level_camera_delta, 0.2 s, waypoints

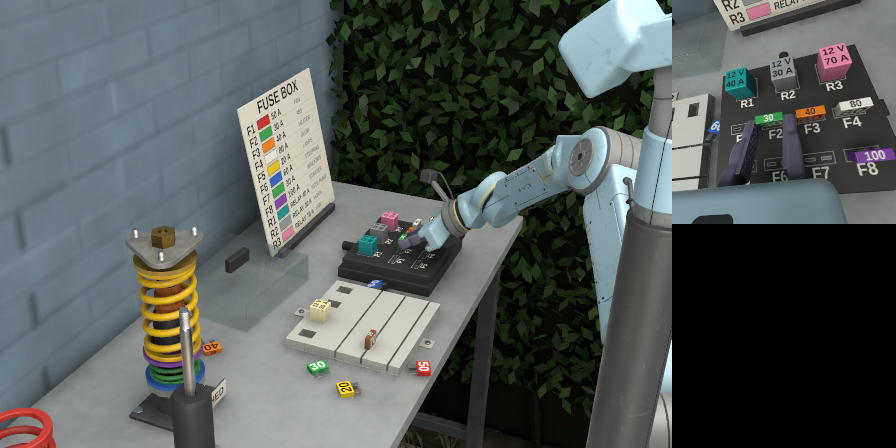R 151 754 1475, -76 56 33, 41 1 91, 27. Base. Camera 819, 0 44 90, 100 -1 0

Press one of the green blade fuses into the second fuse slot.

R499516501500500498473 B500500500
